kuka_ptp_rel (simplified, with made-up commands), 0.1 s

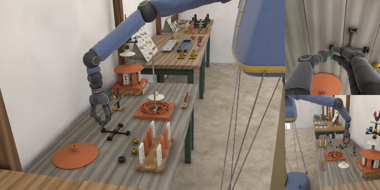R joints 78 17 -111 68 -64 0 -30, 848 -82 64, -4 0 -100, -99 13 4, 1, tips 0 -14 176, 15 10 178, -15 10 178. Torso joints 842. Base. Camera 327 1248 784, 19 -91 -38, -98 -18 -6

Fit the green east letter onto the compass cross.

PTP_REL {A1 -0.08, A2 -0.13, A3 -0.16, A4 -0.38, A5 0.19, A6 0.20, A7 -0.70}
GRIP(0.0)
